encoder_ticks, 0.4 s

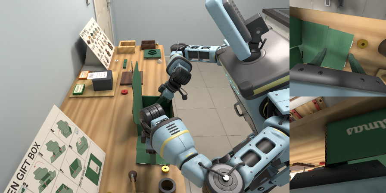R joints 106 42 -86 133 44 -96 93, 480 -158 29, 59 -6 -80, 11 99 0, 10. L joints 105 40 -73 103 85 -97 55, 506 182 28, -2 -8 -100, 11 99 -8, 70. Torso joints 387. Base. Camera 521 815 729, 2 -83 -56, -100 1 -4
3257,2527,1072,3559,2551,955,3108,10,3248,2508,1215,3218,3017,946,2670,70,387,0,0,2048

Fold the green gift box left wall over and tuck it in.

3241,2524,1045,3561,2491,955,3125,8,3237,2514,1199,3216,3008,971,2663,70,387,0,0,2048
